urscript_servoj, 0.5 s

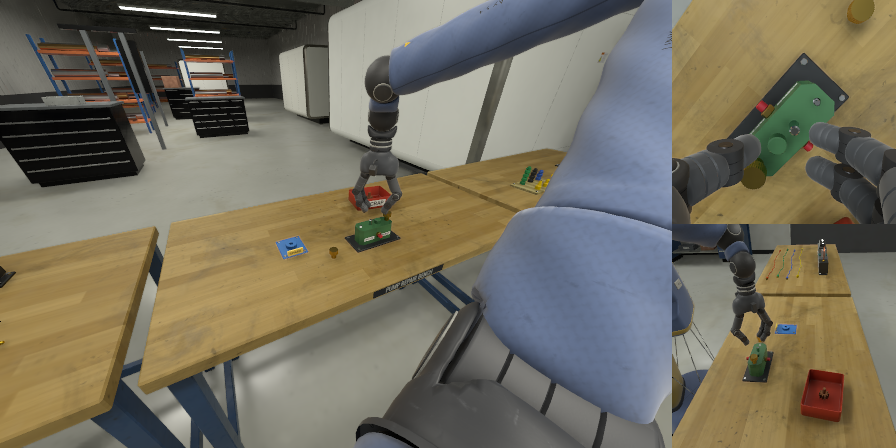R joints 7 134 -15 120 -62 33 101, 482 -644 136, 0 -2 -100, 95 31 0, 38, tips 0 -31 177, 15 30 178, -15 30 178. Torso joints 538. Camera 115 -73 477, 59 -62 -52, -73 -69 0
servoj([0.1283, 2.3355, -0.2601, 2.0894, -1.0836, 0.5815, 1.7692])
rq_move(192)
set_thumb([0.000, -0.031, 0.177])
set_index([0.015, 0.030, 0.178])
set_middle([-0.015, 0.030, 0.178])
set_torso([0.538])

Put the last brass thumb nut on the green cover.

servoj([0.0702, 2.3192, -0.1124, 2.1549, -1.0947, 0.5841, 0.9229])
